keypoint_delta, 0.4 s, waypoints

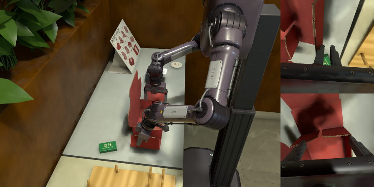R 78 936 1174, 3 100 0, 96 -2 -30, 107. L -20 946 855, -34 94 6, -18 0 -98, 13. Base. Camera 1027, -1 60 80, 100 2 0

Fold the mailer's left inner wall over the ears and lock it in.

R499507501498502500507499497 L507477545493499460507499538 B500500500
